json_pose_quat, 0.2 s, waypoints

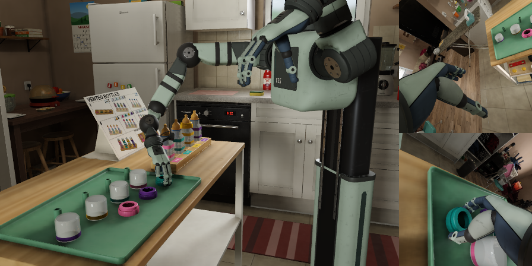R 493 -149 19, 0 -1 -100, -17 99 0, 54, tips 12 6 105, 20 73 105, 5 72 106, -8 34 55. L 386 409 395, 0 0 -100, -100 0 0, 81, tips 13 10 103, 18 -89 104, 3 -90 105, -11 -90 102. Base. Camera 667 977 442, -25 -94 -23, -96 26 -1
{"right": {"position": [0.493, -0.149, 0.019], "rotation": [0.003, 0.083, -0.997, 0.002], "gripper": 0.054, "thumb": [0.012, 0.006, 0.105], "index": [0.020, 0.073, 0.105], "middle": [0.005, 0.072, 0.106], "ring": [-0.008, 0.034, 0.055]}, "left": {"position": [0.386, 0.409, 0.395], "rotation": [0.001, 0.707, -0.707, 0.000], "gripper": 0.081, "thumb": [0.013, 0.010, 0.103], "index": [0.018, -0.089, 0.104], "middle": [0.003, -0.090, 0.105], "ring": [-0.011, -0.090, 0.102]}, "base": [0.000, 0.000, 0.000]}

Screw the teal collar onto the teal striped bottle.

{"right": {"rotation": [0.002, 0.078, -0.997, 0.002], "gripper": 0.038, "thumb": [0.013, 0.017, 0.104], "index": [0.019, 0.068, 0.105], "middle": [0.005, 0.069, 0.106], "ring": [-0.008, 0.034, 0.054]}, "left": {"position": [0.386, 0.408, 0.395]}, "base": [0.000, 0.000, 0.001]}
